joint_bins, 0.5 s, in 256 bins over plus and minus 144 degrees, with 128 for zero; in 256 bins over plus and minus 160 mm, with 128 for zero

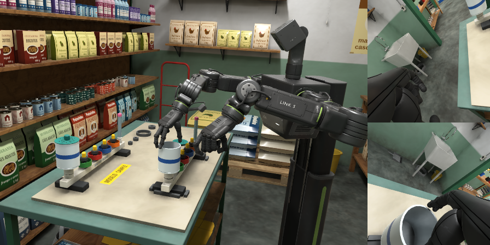R joints 97 -4 -94 62 73 -61 44, 600 154 212, 0 -1 -100, 88 47 0, 81, tips 12 -10 103, 20 87 105, 5 89 106, -8 35 48, -18 35 44. L joints 102 77 -87 103 73 -74 39, 531 406 264, -1 -1 -100, -98 -20 1, 28, tips 13 -11 90, 13 -68 92, 5 -37 62, -9 -34 55, -18 -33 50. Torso joints 751. Base. Camera 810 1207 598, -23 -93 -28, -97 22 5

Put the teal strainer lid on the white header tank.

129 143 130 146 128 126 128 255 128 128 128 127 129 129 128 128 128 128 127 131 128 127 130 128 128 128 128 128 128 128 91 128 128 128 128 128 128 128 128 128 128 128 128 128 128 128 128 128 128 128
